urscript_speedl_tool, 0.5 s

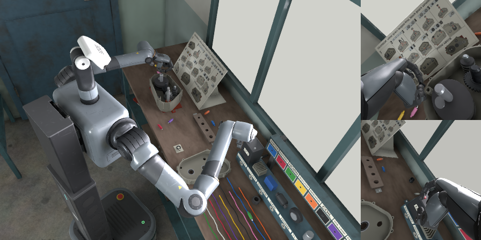R 341 1110 857, 0 100 0, 59 1 81, 9, tips 17 29 108, 26 64 109, 6 44 75, -13 40 66. L -31 1191 1456, 11 99 5, -91 11 -40, 0, tips 18 -34 108, 25 -55 108, 6 -45 64, -14 -43 56. Base. Camera 1303, 4 75 66, 100 -5 0

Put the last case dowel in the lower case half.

speedl(in_tool([0.000, 0.000, 0.000, 0.00, 0.00, 0.00]), a=5) # right
rq_move(230) # right
set_thumb([0.000, 0.000, 0.000]) # right
set_index([0.000, 0.000, 0.000]) # right
set_middle([0.000, 0.000, 0.000]) # right
set_ring([0.000, 0.000, 0.000]) # right
speedl(in_tool([0.000, 0.017, 0.032, 0.00, 0.00, 0.00]), a=5) # left
rq_move(255) # left
set_thumb([0.000, 0.000, 0.000]) # left
set_index([0.000, 0.000, 0.000]) # left
set_middle([0.000, 0.000, 0.000]) # left
set_ring([0.000, 0.000, 0.000]) # left
set_base([0.000, 0.000, 0.000])
